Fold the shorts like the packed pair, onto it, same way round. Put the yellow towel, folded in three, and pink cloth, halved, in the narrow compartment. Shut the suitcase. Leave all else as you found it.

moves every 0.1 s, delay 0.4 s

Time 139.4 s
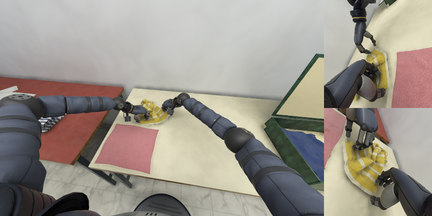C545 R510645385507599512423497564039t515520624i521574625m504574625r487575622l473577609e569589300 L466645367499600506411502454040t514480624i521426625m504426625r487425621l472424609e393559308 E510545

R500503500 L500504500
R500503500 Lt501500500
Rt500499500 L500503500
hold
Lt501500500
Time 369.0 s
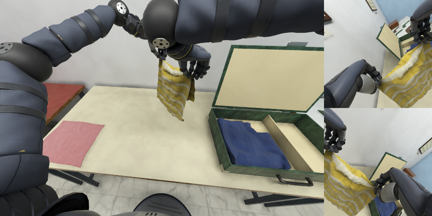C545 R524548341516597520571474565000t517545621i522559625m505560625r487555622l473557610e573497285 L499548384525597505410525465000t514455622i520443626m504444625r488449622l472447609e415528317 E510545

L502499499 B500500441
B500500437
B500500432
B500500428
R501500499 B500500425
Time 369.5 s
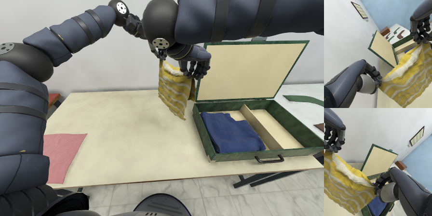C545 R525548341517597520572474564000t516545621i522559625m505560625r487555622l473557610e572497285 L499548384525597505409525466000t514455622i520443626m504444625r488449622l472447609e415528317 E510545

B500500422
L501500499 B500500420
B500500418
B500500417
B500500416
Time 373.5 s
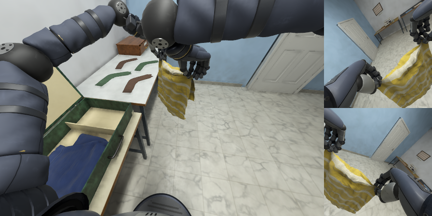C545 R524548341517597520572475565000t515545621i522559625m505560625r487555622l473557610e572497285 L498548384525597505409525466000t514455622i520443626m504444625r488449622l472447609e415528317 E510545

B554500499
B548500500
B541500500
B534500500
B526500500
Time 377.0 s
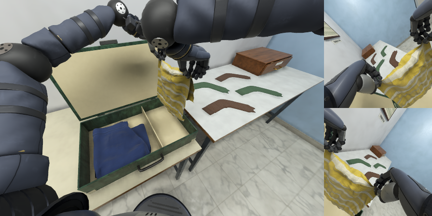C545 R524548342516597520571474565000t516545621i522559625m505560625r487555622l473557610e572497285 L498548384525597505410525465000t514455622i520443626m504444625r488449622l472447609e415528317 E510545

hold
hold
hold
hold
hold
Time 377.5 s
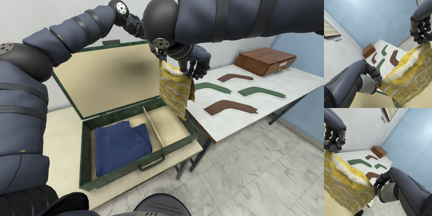C545 R524548341516597520572475565000t516545621i522559625m505560625r487555622l473557610e572497285 L498548384525597505410525465000t514455622i520443626m504444625r488449622l472447609e415528317 E510545

hold
hold
hold
hold
hold
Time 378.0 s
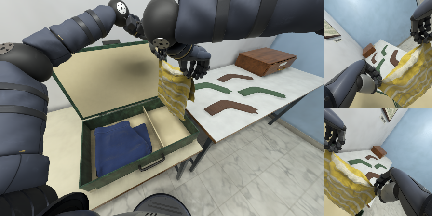C545 R524548341516597520572475565000t516545621i522559625m505560625r487555622l473557610e572497285 L498548384525597505410525465000t514455622i520443626m504444625r488449622l472447609e415528317 E510545

hold
hold
hold
hold
hold
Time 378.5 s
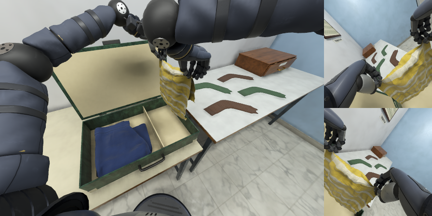C545 R524548341516597520572475565000t516545621i522559625m505560625r487555622l473557610e572497285 L499548384525597505410525465000t514455622i520443626m504444625r488449622l472447609e415528317 E510545

hold
hold
hold
hold
hold
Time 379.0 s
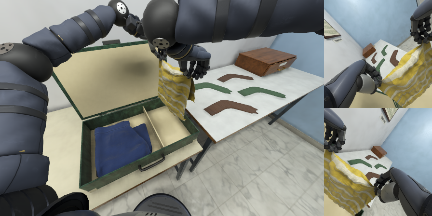C545 R524548341516597520571475565000t516545621i522559625m505560625r487555622l473557610e572497285 L498548384525597505410525465000t514455622i520443626m504444625r488449622l472447609e415528317 E510545

hold
hold
hold
hold
hold
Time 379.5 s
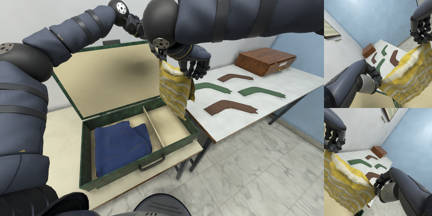C545 R524548341516597520571475565000t516545621i522559625m505560625r487555622l473557610e572497285 L498548384525597505410525465000t514455622i520443626m504444625r488449622l472447609e415528317 E510545

hold
hold
hold
hold
hold
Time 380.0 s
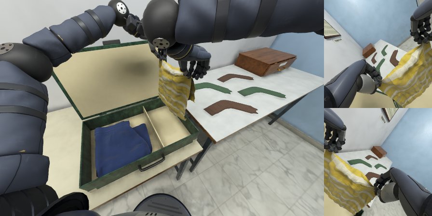C545 R524548341516597520571475565000t516545621i522559625m505560625r487555622l473557610e572497285 L498548384525597505410525465000t514455622i520443626m504444625r488449622l472447609e415528317 E510545

hold
hold
hold
hold
hold
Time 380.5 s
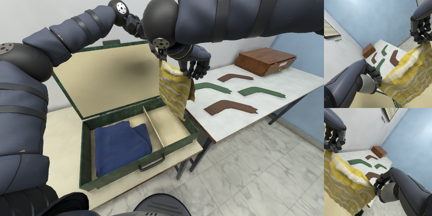C545 R524548341516597520571475565000t516545621i522559625m505560625r487555622l473557610e572497285 L498548384525597505410525465000t514455622i520443626m504444625r488449622l472447609e415528317 E510545

hold
hold
hold
R502503500499501501500 L503503501500501501500
R503506501499502502500 L505506501499502502500
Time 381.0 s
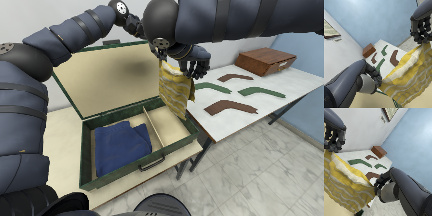C545 R524548341516597520571475565000t516545621i522559625m505560625r487555622l473557610e572497285 L498548384525597505410525465000t514455622i520443626m504444625r488449622l472447609e415528317 E510545

R504508502498502502500 L507508502499502503500
R505510502498502502500 L508509503t503487495
R505511502499502502500 L509510503500502502500
R505511501499502502500 L509511503499502503500
R506512501498502502500 L509512503499502503500
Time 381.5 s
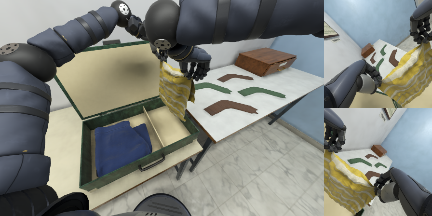C545 R525549342515597519573476564000t516545621i522559625m505560625r487555622l473557610e573498286 L500550384524597504409524467000t514455622i520443626m504444625r488449622l472447609e417528318 E510545

R506512502498502502500 L509513502500502502500r500501500
R505513502498502502500 L508512502500502502500
R504513501498502502500 L506512502499501503500l500501500
R504513501 L506513502499501503500
R505514502499501502500 L506514502500501502500
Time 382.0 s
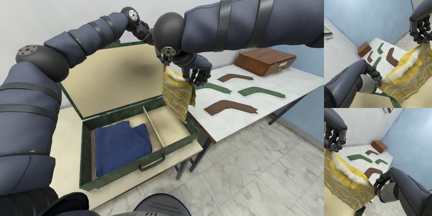C545 R527555342512598515576481562000t516545621i522559625m505560625r487555622l473557610e576501288 L504555386519598502407519469000t514454622i520443626m504444625r488449622l472447609e423530321 E510545

R505516502498501502500 L505516502500500502500
R504517502498500502500e504506503 L505517502499500503500e507502502
R503518501498500502500 L505518502499500503500e508502502
R504518501499500502500 L505517502500500502500e507505503
R504518501499500503500 L505518501500501503500e507507503
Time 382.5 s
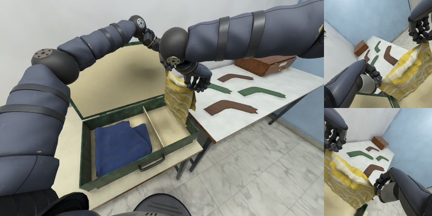C545 R530564344509599511579486560000t516545621i522559625m505560625r487555622l473557610e578505290 L508564387514599501405514472000t514454622i520443626m504444625r488450622l472448609e428533323 E510545

R504517502498501503500 L504517502499501503500e509506503
R504516502498501502500 L504516502499500502500e507505502
R503515501499500502500 L503515501499500502500
R502512501499500502500m500495499 L503512501500500503500
R502509500499501502500 L502509501500500503500
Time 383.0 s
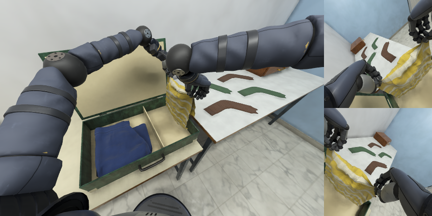C545 R532573344505600508579491561000t516545621i522559625m505560625r487555622l473557610e581509293 L510573388509600499404509472000t514454622i520443626m504444625r488450622l472448609e432535324 E510545

hold
R501501500t502511496r500499500l500499500 L501501499
L500500499
hold
Rt501512495i499489496
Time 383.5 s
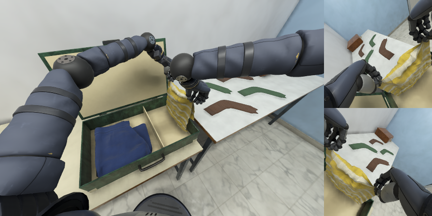C545 R533580345501600505580496560000t516545621i522559625m504559625r487555622l473557610e583513294 L511580389504600498404503472000t514454622i520443626m504444625r488450622l472448609e435538325 E510545

hold
hold
hold
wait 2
R499504499 L499504499
R498510499 L498509499
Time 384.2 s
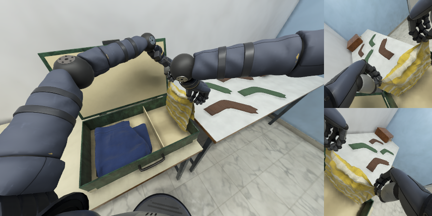C545 R534580345501600505580496560000t516545622i522559625m504559625r487554622l473556610e584514294 L512580389504600498404503472000t514454622i520443626m504444625r488450622l472448609e435538325 E510545

R496513499 L497513499
R496513498499500500500 L496513499
R494512497 L494512497
R492511495 L491511495
R489510494500500501500 L488510494499501501500
R487509493 L486509493
R486509493e488501505 L486509493500500501500e484499496
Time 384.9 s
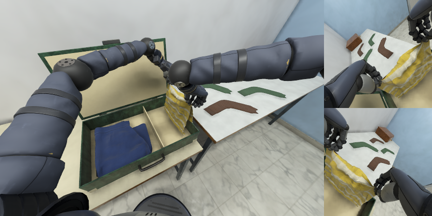C545 R532585344501600505580496560000t516545622i522559625m504559625r487554622l473556610e582516296 L510585388504600498404503472000t514454622i520443626m504444625r488450622l472448609e433540325 E510545

R485509493499500501500e487501505 L486509493e484498496
R486509493 L486509493499500501500
R487510493499500501500 L487510493499500502500
R487510494499500502500 L488510494
R487510494499500502500 L487509494500500501500
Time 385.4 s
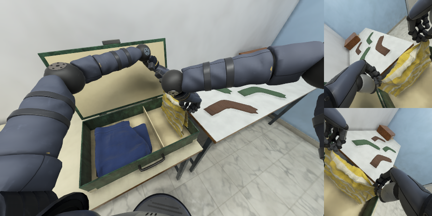C545 R526591341500600505580497560000t516545622i522559625m504559625r487554622l473556610e578518299 L504591385503600497404502473000t514454622i520443626m504444625r488450622l472448609e426542324 E510545

R487510494499500501500 L487510493499500502500
R487509493499499501500 L487509493499500502500
R487509494499500502500 L487509493500500502500
R487509494499500502500 L487509494500500502500
R486509493 L487509493499500502500
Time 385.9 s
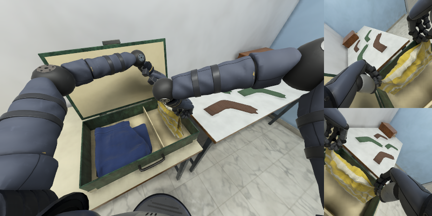C545 R519596338497600503580500560000t516545622i522559625m504559625r487554622l473556610e572521301 L497596382501600497404500473000t514454622i520443626m504444625r488450622l472448609e418543322 E510545

R486508493499500501500 L485509493
R485508493498500502500 L485508492499500502500
R485508492e491511504 L485508492e488498495
R485508492499500502500e493518506 L485508493500500502500
R486508493e495524507 L486508493500500502500
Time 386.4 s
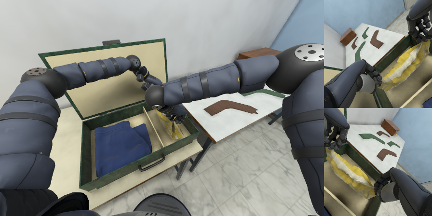C545 R511602334495600501580504560000t516545622i522559625m504559625r487554622l473556610e566525304 L489602378497600496404496473000t514454622i520443626m504444625r488450622l472448609e412545320 E510545

R486508493499500502500e495523506 L487506494499500502500
R487507494e495522505 L487506494499500502500
R490505495499500501500e496520504 L489505495
R492504496499500501500e497516503 L492504495500500502500
Re499507501 L496503497
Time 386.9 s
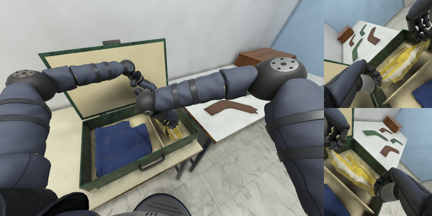C545 R504606330492600499580507560000t516545622i522559625m504559625r487554622l473556610e562533307 L482606374494600495404493473000t514454622i520443626m504444625r488450622l472448609e406545317 E510545

R499501499
hold
hold
hold
hold
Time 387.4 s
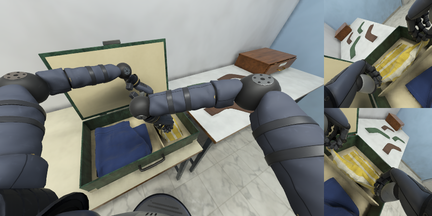C545 R498609327490599497580510559000t516545622i522559625m504559625r487554622l473556610e560542308 L476609371491599494404489473000t514454622i520443626m504444625r488450622l472448609e402545315 E510545

R501503500 L501503500
R502506500e504510501 L501506501
R503507501e506514501 L502507501
R503506502e506513501 L503506501
R505504502e504512501 L505504502500500499500
R507502503501500498500e506506500 L507501503501500497500
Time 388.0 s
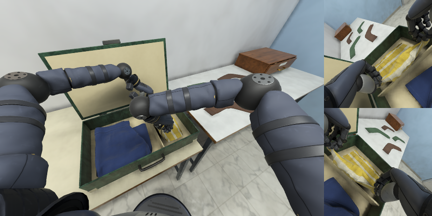C545 R498610327490599497580510559000t516545622i522559625m504559625r487554622l473556610e560542309 L476610371491599494404489473000t514454622i520443626m504444625r488450622l472448609e402545315 E510545

R510502504502500497500e505495499 L511501505501500497500
R513501506502500497500e505488499 L513501506501500497500
R514500507502500498500e506489499 L514500507501500497500
R514501506502500498500e506495499 L514502506501500497500
R513502506502500497500e505498499 L513502506501500496500
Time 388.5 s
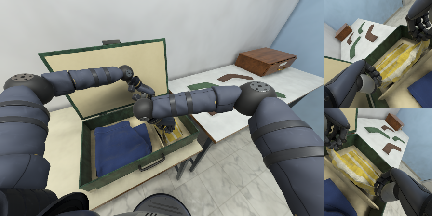C545 R500612328491600497580509560000t516545622i522559625m504559625r487554622l473556610e562548309 L478612373493600494404491473000t514454622i520443626m504444625r488450622l472448609e404547316 E510545

R512502506503500496500e504497499 L511502506501500496500
R511503505503500496500 L511504505501500495500
R512504505503500496500 L512504505501500495500
R512505505503500497500 L511504506502500496500
R512506505503500497500m500495497 L511506505502500496500
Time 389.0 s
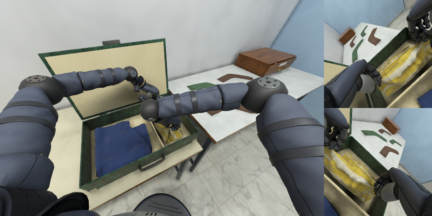C545 R507613332496600501580502560000t516545622i522559625m504559625r487554622l473556610e565544308 L485613376499600496404498473000t514454622i520443626m504444625r488450622l472448609e408549318 E510545

R511508505502500496500 L511507505501500495500
R510509505502500496500m500495498 L511509505501500495500
R509508504503500496500 L509509505502500496500
R508507503503500497500 L508508504501500496500
R505504502502500498500 L505504502
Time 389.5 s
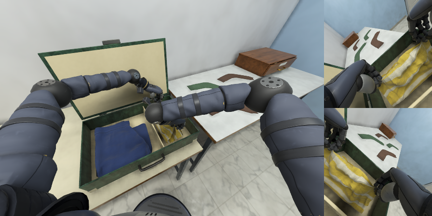C545 R515616336503600507580493560000t516545622i522559625m504559625r487554622l473556610e567544308 L493616380508600499404507473000t514454622i520443626m504444625r488450622l472448609e411554320 E510545

Rl500499500
hold
hold
hold
hold
